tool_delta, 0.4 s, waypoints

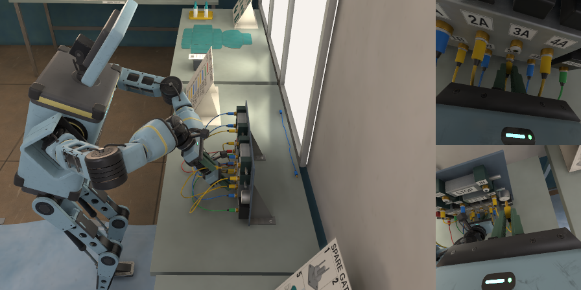R -7 921 1092, 65 76 0, 0 0 -100, 12. L 60 1159 1244, 64 77 0, 0 0 -100, 12. Base. Camera 1218, 1 61 80, 100 -1 0

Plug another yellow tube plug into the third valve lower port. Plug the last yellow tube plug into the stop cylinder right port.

R501500501500500500488 L524493515500504500488 B500500500
